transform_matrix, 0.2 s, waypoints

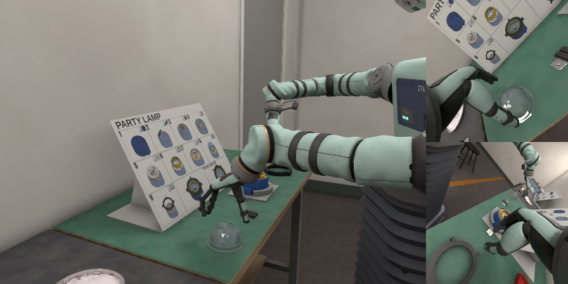R 424 -281 119, -4 2 -100, 25 97 1, 15, tips 13 20 104, 13 59 105, 6 36 63. L 594 185 69, 0 0 -100, -91 41 0, 81, tips 13 10 103, 18 -86 105, 3 -89 105. Camera 582 876 401, 5 -97 -23, -100 -5 -1
right matrix: -0.967 0.251 -0.043 0.424 0.251 0.968 0.018 -0.281 0.046 0.006 -0.999 0.119; gripper: 0.015; thumb: 0.013 0.020 0.104; index: 0.013 0.059 0.105; middle: 0.006 0.036 0.063
left matrix: -0.415 -0.910 -0.003 0.594 -0.910 0.415 0.003 0.185 -0.002 0.004 -1.000 0.069; gripper: 0.081; thumb: 0.013 0.010 0.103; index: 0.018 -0.086 0.105; middle: 0.003 -0.089 0.105

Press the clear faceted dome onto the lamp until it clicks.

right matrix: -0.936 0.351 -0.009 0.406 0.351 0.936 0.008 -0.312 0.011 0.005 -1.000 0.106; gripper: 0.016; thumb: 0.013 0.019 0.104; middle: 0.005 0.036 0.062
left matrix: -0.414 -0.910 -0.001 0.593 -0.910 0.414 0.003 0.185 -0.002 0.003 -1.000 0.066; thumb: 0.013 0.011 0.103; index: 0.018 -0.089 0.104; middle: 0.003 -0.090 0.105
